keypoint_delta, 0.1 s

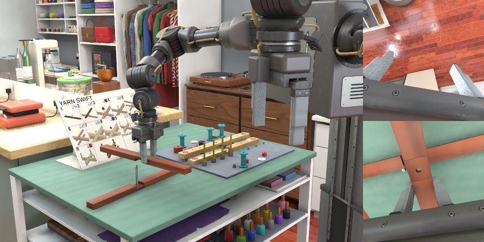R -121 489 1446, 0 100 -1, 64 0 77, 35. L 149 179 674, 0 100 0, 30 0 -95, 110. Base. Camera 600, 0 24 97, 100 1 0

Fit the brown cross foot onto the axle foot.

R488505481521501528475500474 L500500499 B500500500
